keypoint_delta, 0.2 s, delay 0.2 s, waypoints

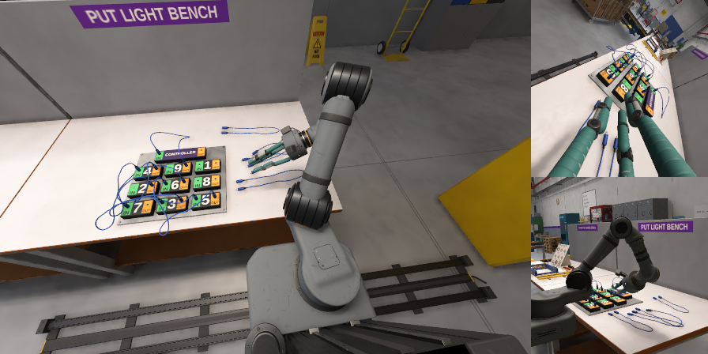R -41 567 456, -87 46 -18, -45 -89 -7, 29. Base. Head -8 55. Camera 714, 0 82 57, 100 0 0

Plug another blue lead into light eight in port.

R498501502500500500500500500 B500500500 E499500
